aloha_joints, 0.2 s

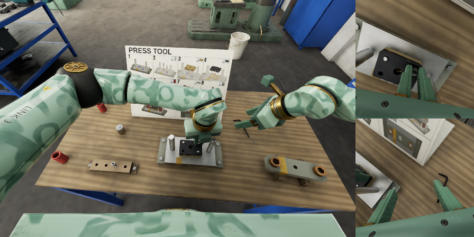R joints 80 73 -91 129 -128 61 -1, 420 -236 142, 36 35 -87, 71 -71 1, 70. L joints 85 -2 -103 90 -128 93 74, 367 -78 70, 1 0 -100, 13 -99 0, 12. Torso joints 383. Base. Head 0 54. Camera 124 0 550, 59 0 -81, 0 -100 0
[1.490, -0.028, -1.792, 1.578, -2.235, 1.619, 1.293, 0.11, 1.401, 1.270, -1.581, 2.252, -2.227, 1.071, -0.019, 0.64, 0.383, 0.000, 0.000, 0.000, 0.001, 0.942]

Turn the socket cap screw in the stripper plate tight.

[1.548, -0.045, -1.855, 1.577, -2.146, 1.544, 0.827, 0.00, 1.401, 1.270, -1.581, 2.253, -2.227, 1.071, -0.019, 0.64, 0.382, 0.000, 0.000, 0.000, 0.000, 0.942]
